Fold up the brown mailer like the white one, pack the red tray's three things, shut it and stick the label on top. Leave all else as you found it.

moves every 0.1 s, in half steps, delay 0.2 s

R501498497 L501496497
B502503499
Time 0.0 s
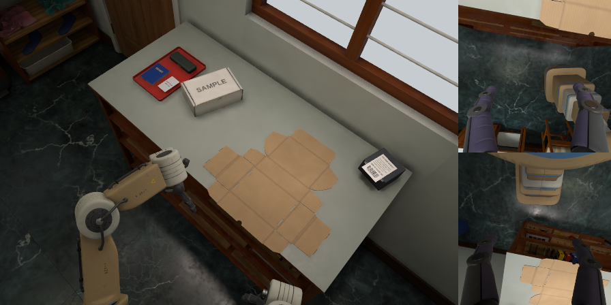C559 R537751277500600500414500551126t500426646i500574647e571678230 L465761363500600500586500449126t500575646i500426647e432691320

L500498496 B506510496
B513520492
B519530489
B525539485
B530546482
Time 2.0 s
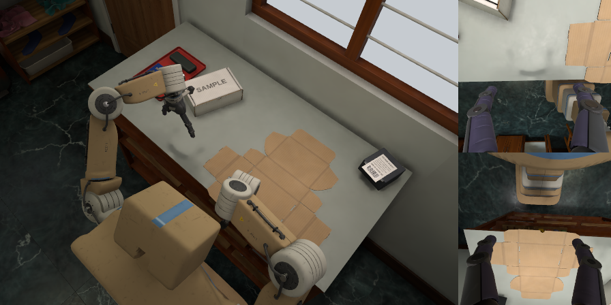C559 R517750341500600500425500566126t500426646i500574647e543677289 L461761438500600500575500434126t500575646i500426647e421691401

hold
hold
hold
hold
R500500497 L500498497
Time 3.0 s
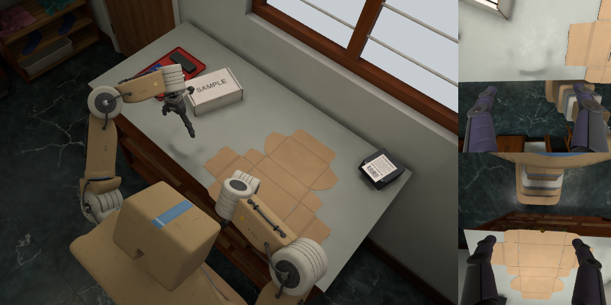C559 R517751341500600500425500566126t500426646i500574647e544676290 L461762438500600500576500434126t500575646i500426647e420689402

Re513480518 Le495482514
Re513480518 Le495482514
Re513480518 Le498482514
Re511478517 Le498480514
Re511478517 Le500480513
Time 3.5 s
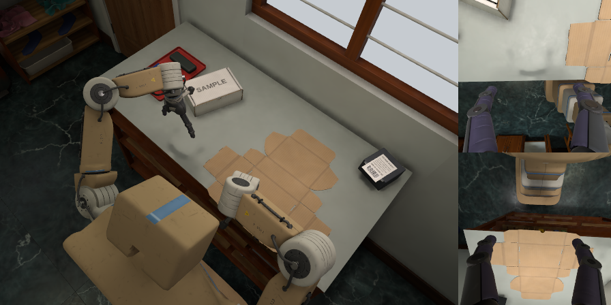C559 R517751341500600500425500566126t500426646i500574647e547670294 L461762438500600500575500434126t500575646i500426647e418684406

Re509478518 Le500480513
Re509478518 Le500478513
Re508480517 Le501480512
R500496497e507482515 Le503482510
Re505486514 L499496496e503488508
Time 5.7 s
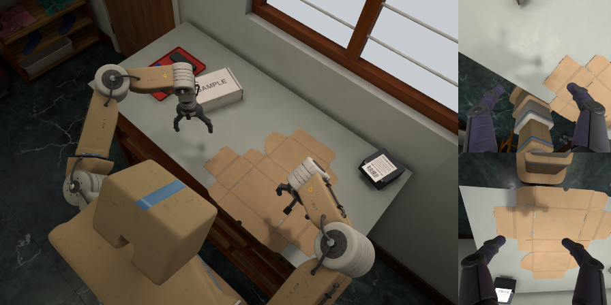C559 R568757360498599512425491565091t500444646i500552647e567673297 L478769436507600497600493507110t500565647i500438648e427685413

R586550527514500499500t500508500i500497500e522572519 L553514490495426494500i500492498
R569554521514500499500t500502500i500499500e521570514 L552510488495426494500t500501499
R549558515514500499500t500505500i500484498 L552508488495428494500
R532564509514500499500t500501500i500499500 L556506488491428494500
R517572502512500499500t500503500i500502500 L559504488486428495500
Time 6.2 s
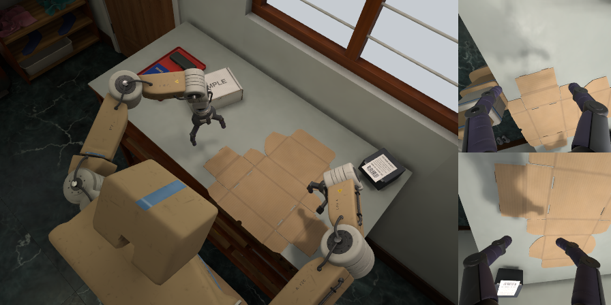C559 R591770369498597523424483563075t500452646i500544647e573690300 L492773434514599500574490567115t500566646i500435647e435691413

R504592499t500502500 L563502490485428494500
R499608498 L566502488485428494500
R498576497 L569502488484428492500
R498528497 L568500486484428492500
L560500487485428494500
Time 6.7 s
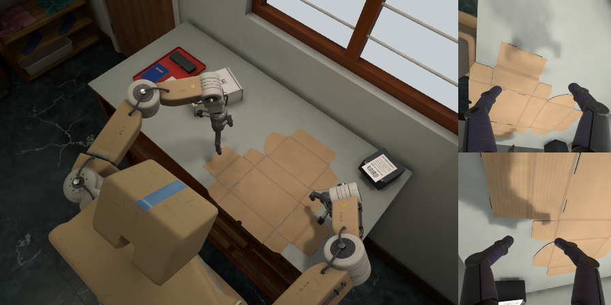C559 R594794370498596528424480562069t500456646i500542647e576705301 L509775432519598498518499598115t500566646i500435647e449697408

L556502488485428494500
L548502491487428492500e546516465
L538506491487430492500e532516476
L522510493487434492500
L510522493488444494500
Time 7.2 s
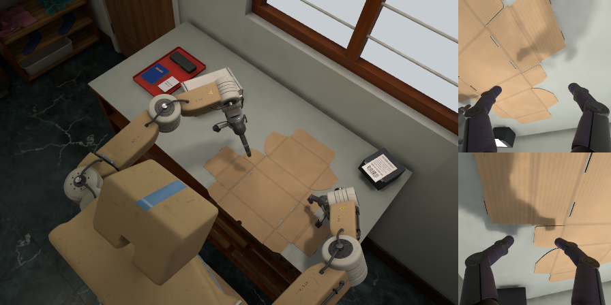C559 R594795370498596529424480562069t500456646i500543646e576705300 L524776430526597499456513589115t500566646i500435647e462702401

L501568494492464496500
L498604497
L495584496
L495530496
hold
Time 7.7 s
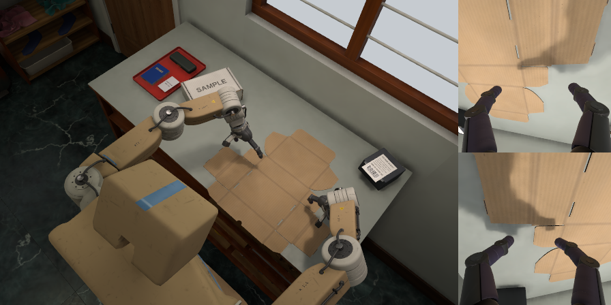C559 R594795370498596529424480562069t500456646i500543646e576705300 L528792430528596500430520568115t500566646i500435647e463713400

hold
hold
hold
R496496495
R495494494
hold
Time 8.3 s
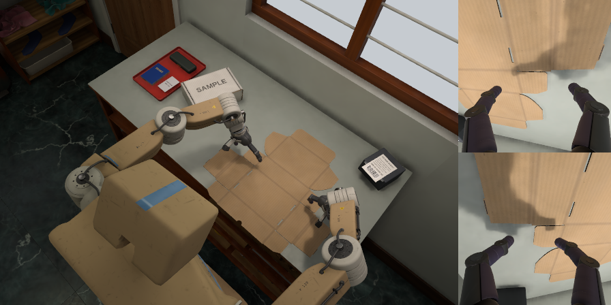C559 R594795370498596529424480562069t500456646i500543646e576705300 L528793430529596501430520569115t500566646i500435647e463713400

hold
hold
R493516498 L490516493
R488534497 L483534491
R489538496 L483538491
R492526493 L486526491
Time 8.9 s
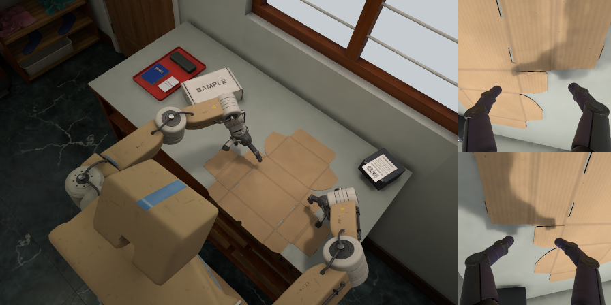C559 R593797370498596529424480562069t500456646i500543646e576707300 L527796429529596501430520569115t500566646i500435647e461715401

R492512489 L488512487
R485506484 L484504482
R475506474 L477504473
R467506463500502503500 L466504465
R459504456t500498500 L460502457
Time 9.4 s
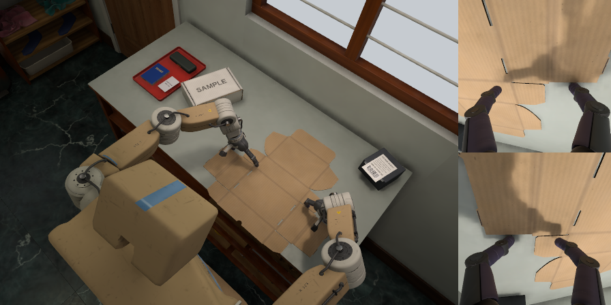C559 R591801368499596529424481562068t500458646i500543646e578708298 L524800427529596502431519569116t500567646i500435647e455718405

R458504454 L458502454
R459504453 L459502456
R460504455t500497501 L460502457t500499501
R464504459 L464502459
R467504463 L468502464
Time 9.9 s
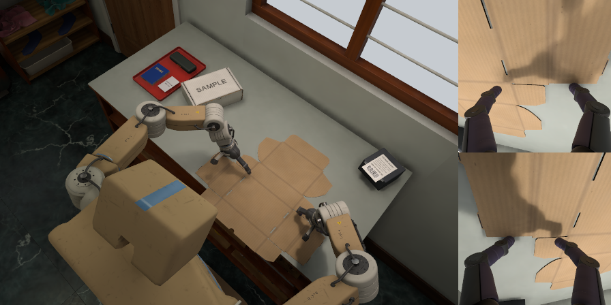C559 R583801358500596529424481562068t500458645i500543646e584706289 L516800418529596503431519569116t500567646i500435647e442720411

R469504463 L469502466
R473502468501500504500 L471500469e476498508
R485486481503500508500 L484488482e491494504
R502466499508498514500 L495474494500502500500e500484503
R527448519524496532500e522496446 L499470488514516499500
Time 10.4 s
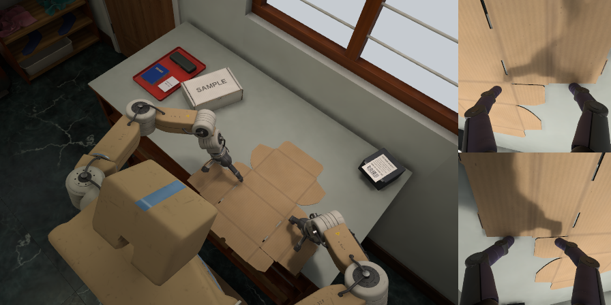C559 R576801351499596529424480562069t500457646i500543646e587705284 L509800410529596502431519569116t500567646i500435647e437720414

R547446532536492548500t500501500 L491478469532530499500
R555454539547490552500 L480486440543540500500
R549470541555492546500 L469488416546542500500e537474489
R533490540564500532500 L456494390544542502500e578450473
R516504541570510519500 L449496383540538503500e619436445
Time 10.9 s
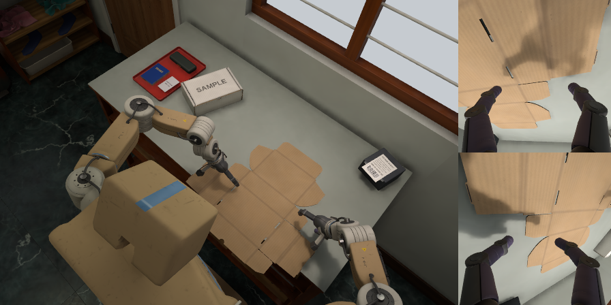C559 R584790359467579552434441547070t500456647i500543646e592711271 L506795402531593517448502585115t500566646i500435647e440716413

R503518543574516514500 L461498419526526501500e594452449
R495526539570518512500 L481498469
R491522527545514506500 L493500498501500502500
R491508512520508503500
hold
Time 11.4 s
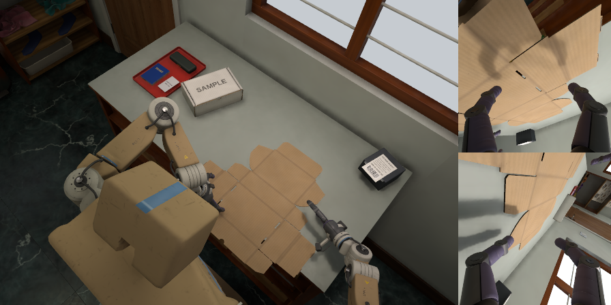C559 R587792370463532588448415509070t500456647i500543646e587738265 L498794384537588531468481593115t500566647i500435647e457707405

hold
hold
hold
L496496498
R494496502 L493496498
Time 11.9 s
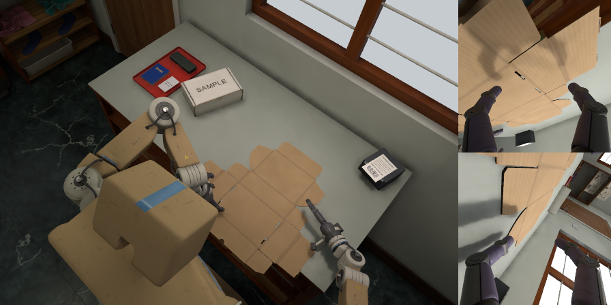C559 R587792371465527590448415506070t500456647i500543646e586739265 L499794384536588531468480593115t500566647i500435647e457706404

hold
hold
hold
R501498502500498497500 L501516502503502500500e505506496
R502496503 L502534503506502501500
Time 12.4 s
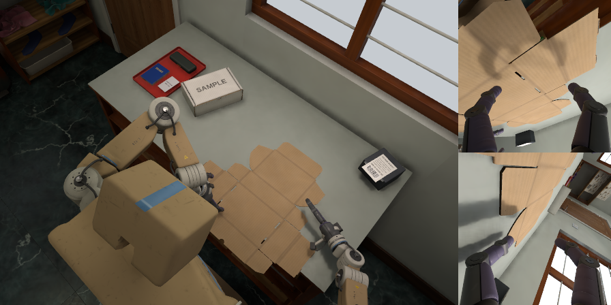C559 R586792371465527590449414506070t500456647i500543646e586739265 L498794384536588531468480593115t500566647i500435647e457706404

R502496503 L501534502508502501500
R495496504 L497520500508502501500
R479496516 L496510498
R462496529
R455496537
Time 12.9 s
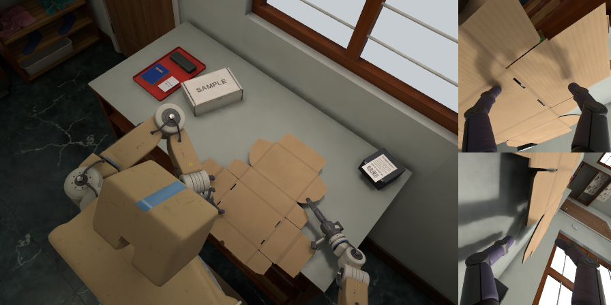C559 R586793373465527590448415505070t500456647i500543646e585739267 L499801385536586535470475592115t500566647i500434647e461710402

R453496538 Li500499500
R460498533 L496498498501500502500
R463498528 L497498500500498500500
R475496517 L500488500493494490500
L504480502486490478500
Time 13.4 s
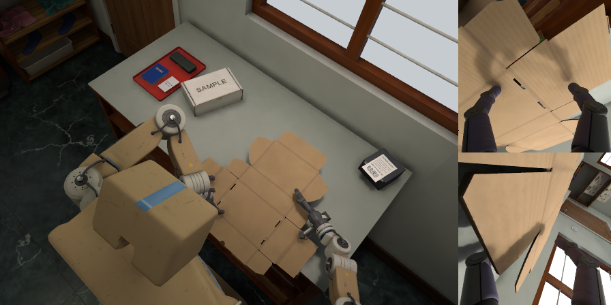C559 R576793382465527590448415505070t500456647i500543646e583741272 L499801385536586535469475592116t500566647i500434647e461710401

L516484511489482463500
L527498515495476451500i500501500
Rt500501499 L527506515500476450500
R499496498502500499500 L517510512502478456500e479540509
R497484492508494497500 L505516504502488473500e502504499
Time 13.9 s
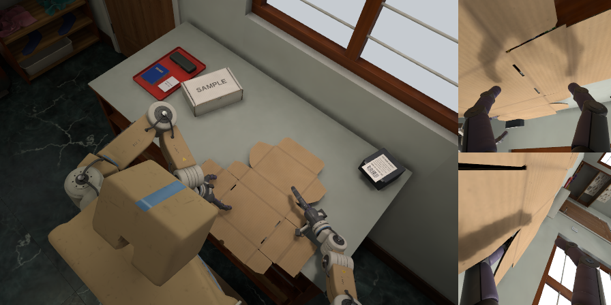C559 R575792383465527590448415505070t500456646i500543646e583741273 L505799388556574536451495587116t500566647i500434647e451718407

R495474486515490496500 L500522497e522480489
R495466484519488495500 L499520496e528474484
R492466483521484494500 L496518495t500501499e527480482
R487458480518474487500t500502500 L498516497e517490489
R479452473513466480500t500504500 Le510500490
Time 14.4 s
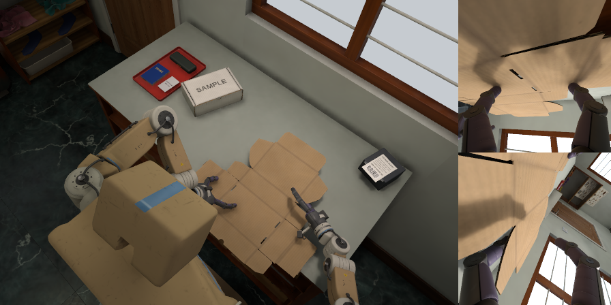C559 R573787380458518589445417491072t500454646i500543646e583742271 L506803389564566541446501584116t500566646i500434646e454716406

R472452463512460473500
R468456454514458472500t500505501 Li500499501
R464462449516458468500
R459470446517458467500t500506500 Lt500499501
R455480441519460465500 Li500498500
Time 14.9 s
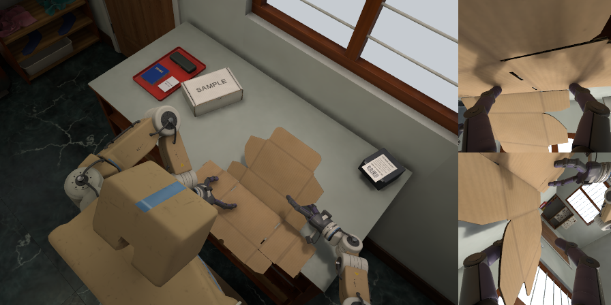C559 R567777370435520574436434461071t500455646i500543646e588731270 L506803389564566540446501584116t500567645i500435647e455715405

R455490441518464464500
R454500442521472461500t500505500e513446490
R452510444524480459500e513450478
R456518448524486459500e507466470 Le500510497
R458524452523486460500e507482467
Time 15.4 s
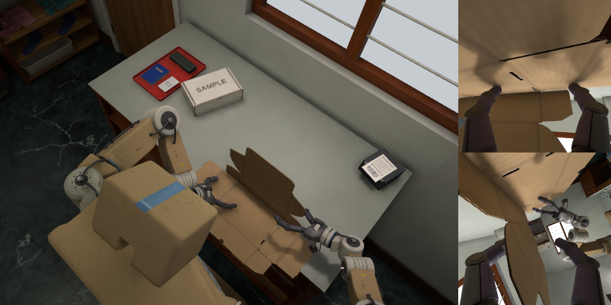C559 R555776355426531559433466434068t500458646i500543646e592718266 L506803389564566540446501584116t500566646i500434647e455715405

R463528458519488463500t500502500e504494469 Le504506495
R467530463516490468500e502502473 Le504506495
R473530468513492470500t500501500e499502478 Le504506495
R478528474509492473500e500504487 Li500498499
R483524478505492476500t500500499e500504490
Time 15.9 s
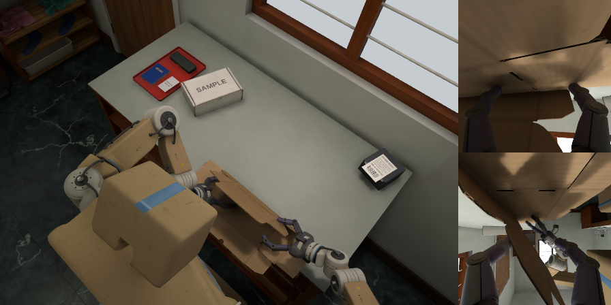C559 R547783345431543559434497425067t500459646i500543646e593715258 L506803389564566540446501584116t500567646i500434647e455715406

R488518484504492482500e499506496
R491508492502494489500t500499500
R496502498 Li500498500
hold
hold
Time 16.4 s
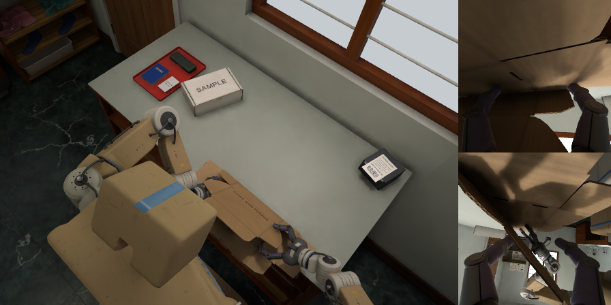C559 R545788341435551557439511421070t500456646i500543646e593716256 L506803389563566541446500584116t500566646i500434646e455715405

hold
R500494503498502504500t500502500
R508480514495506516500 Lt500501500
R517464529491512532500 Li500498501
R529454541484514542500
R536452548478512544500
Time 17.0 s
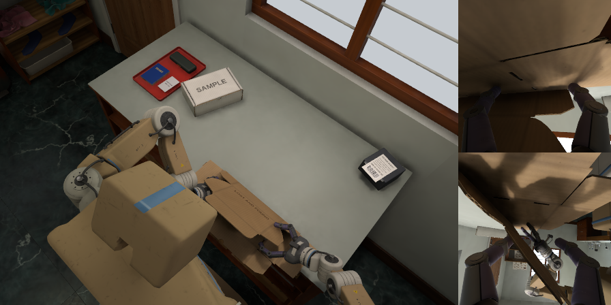C559 R547785344433545558435501424069t500457646i500543646e593717256 L506803389563566541446500584116t500566646i500434646e455715405

R541458554474512545500
R544466557471516547500
R545478559472522546500 Lt500497501i500502501
R544488562476526544500t500500501 Lt500492502i500510502
R542498558479530539500t500499500 Lt500487502i500517503
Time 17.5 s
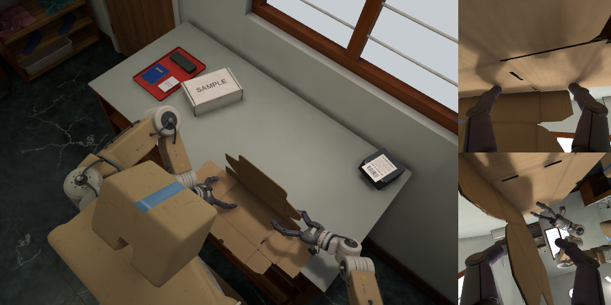C559 R558775358425530559434458438069t500457646i500543646e591723265 L506803389564566540446501584116t500567646i500434647e456714405

R537508555482534536500 Li500518503
R531514547485536529500 Li500517503
R525518539487532522500 Lt500488502i500516503
R515510523492520513500 Lt500490502i500514502
Lt500491502i500512502
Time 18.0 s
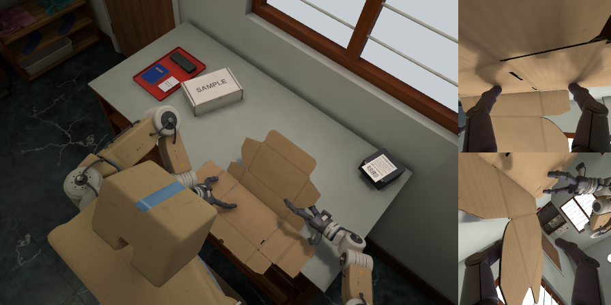C559 R568777372436519575438430465070t500456646i500543646e587735270 L506803389564566540446501584115t500566646i500435647e456714405

Li500511502
R497498500 Lt500493501i500509502
R502500496 L495508496t500491502i500512503
R532502476498498494500 L496492495t500478503i500531503
R561504451497496490500 L496476495498504504500t500464501i500552498
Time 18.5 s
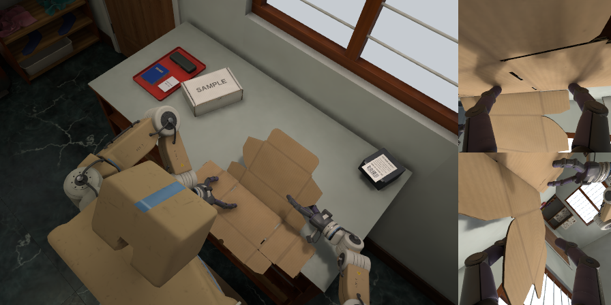C559 R569778373439518577438428468070t500456646i500543646e586736270 L506803389564566540446501584115t500566646i500434647e455715405

R554500446493496488500 L496472495502514506500t500462499i500555494
R532500453487498490500 L492476496503524508500t500468491i500544482e501422502
R518498461486498491500 L490482497503530510500t500511498i500477499e465444519
R504496446473498488500 L486480495501540512500e426468539
R490494440466500488500 L485482494502540509500t500520502i500465506e418490537
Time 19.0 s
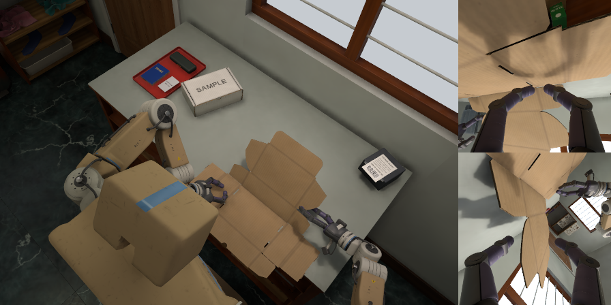C559 R581780361439530574433432472070t500456646i500543646e590729264 L505799388564569532458497591015t500524644i500492641e450706409

R488494458 L490486493e447498523
L496494495500508500500
hold
hold
hold
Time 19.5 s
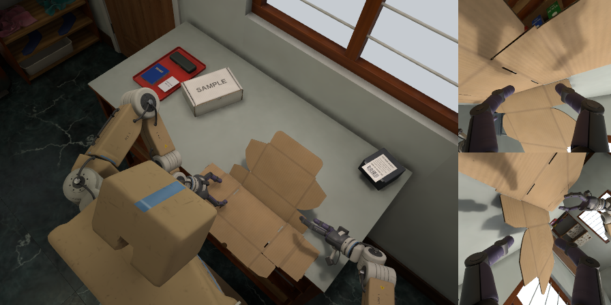C559 R580780353441543568429432482070t500456646i500543646e593721258 L503797387566572521475495597070t500543646i500457647e440705413

R489496473486500495500 L489494496501514504500e473498508
R481496449468502491500 L482490489502528506500e448496517
R471494449453508485500 L470484480503546510500e423494518
R457500470444512482500 L461482472504558515500e417490516
R424516510442520476500 L456484468503566518500e423490511
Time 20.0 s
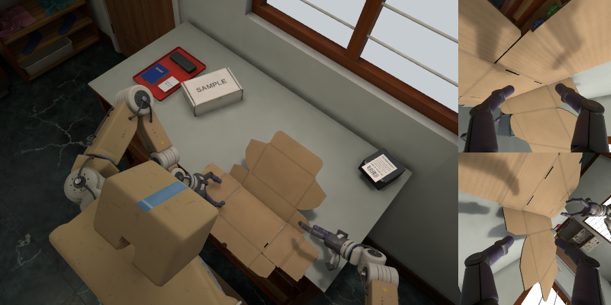C559 R577780346445558560425433496070t500456646i500543646e594714253 L500795384566575510493493599070t500544646i500457647e431704416

R394530548445528474500 L455488464505568519500e441494505
R386538564450530470500 L457490463505568519500e464500502
R394538563452528466500 L461492462505564519500e486504501
R408536557453524455500 L469494456508556511500e503508500
R425538550458518449500 L483500448514542502500e526516501
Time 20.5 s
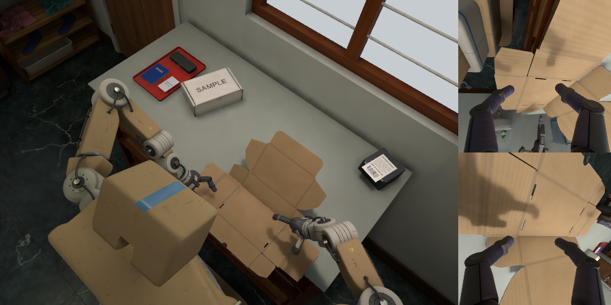C559 R554789355474591533417461541070t500456646i500543646e588705282 L489793375549584479551492586070t500544646i500457647e417703418

R450542533465514454500 L511510429524524489500
R472546519473510465500 L537516414530510477500
R491544504487506480500 L547522419528502474500
R498536497 L538530441522500476500
R499524496 L525542463515500483500
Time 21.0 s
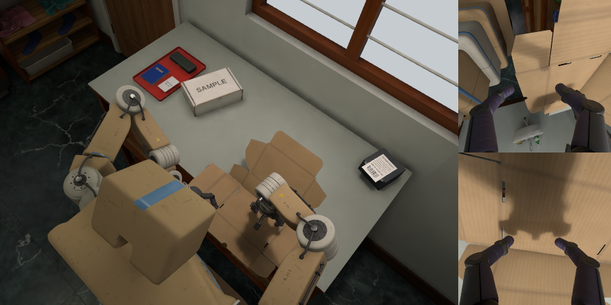C559 R544800363509599508417503556070t500456646i500543646e560706314 L493796358554583485565470570070t500544646i500457647e435713415

R498516497 L515548483510498490500
L520534510
Ri500503502 L527512529
Ri500504503 L528492527497500500500
Ri500505503 L524480515496500501500
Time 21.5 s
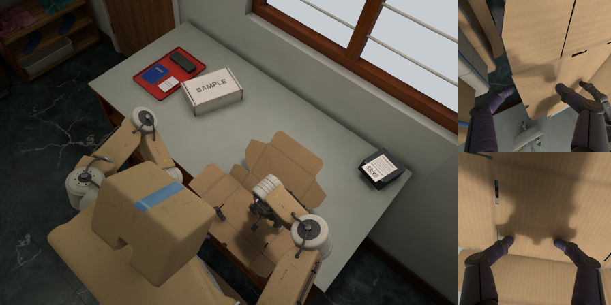C559 R544803363508599510417502556067t500456646i500540644e560708314 L499805356561579492562460567070t500544646i500457647e435728412

R501512494 L521464504494500505500e527446502
Ri500506504 L525450503489500508500i500502500e533428500
L536448508484498512500i500504500e533422497
Ri500507504 L544456514481494517500i500507500e528434497
Ri500508503 L546468528478488524500i500508500e526448491
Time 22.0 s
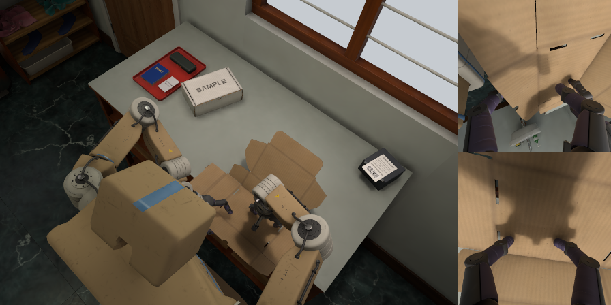C559 R544802363508599510417501556067t500456646i500540646e560708314 L506797359557581485564468570076t500544646i500452646e440715413

Ri500509503 L543478537478482527500i500509500e519462495
L541486544481484522500i500511500e515474493
Ri500510502 L542490548488488514500i500512500
L540492545496494508500i500514500
Ri500511502 L534498535502498503500i500515500
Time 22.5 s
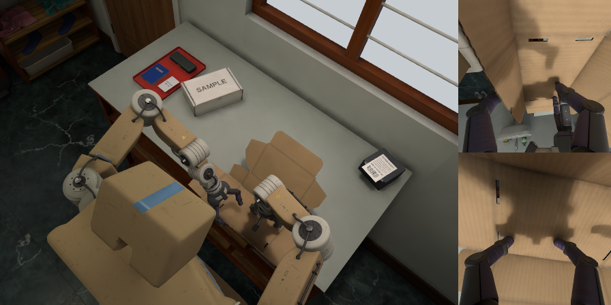C559 R544802363508599510417501556067t500456646i500540647e560708314 L515792367543587477560492580076t500544646i500451646e445706411

L528504527504500499500i500515500
Ri500511502 L520506520504500499500i500515500
Ri500512502 L511506512503500498500
L505502506i500513499
L501500504502500499500
